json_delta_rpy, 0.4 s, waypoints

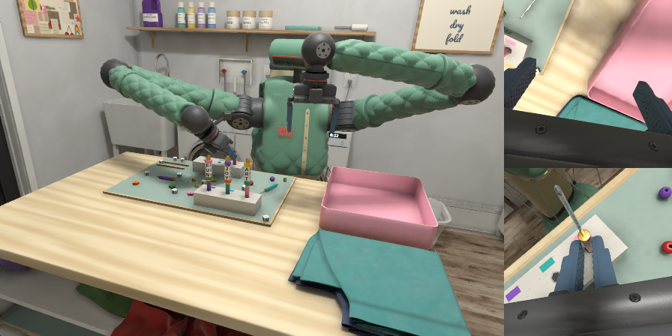R 460 -249 949, -50 50 -70, 72 70 -1, 11. L 642 -6 1104, 0 0 -100, 0 100 0, 110. Camera 1542 -135 1322, -93 -3 -36, -5 100 3

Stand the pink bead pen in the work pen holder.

{"right": {"position": {"x": 0.0, "y": 0.7, "z": -15.5}, "rotation": {"roll": 0.0, "pitch": -0.1, "yaw": 0.0}, "grip": 0.08}, "left": {"position": {"x": -0.1, "y": 0.0, "z": 0.1}, "rotation": {"roll": -0.1, "pitch": -0.1, "yaw": 0.0}}}
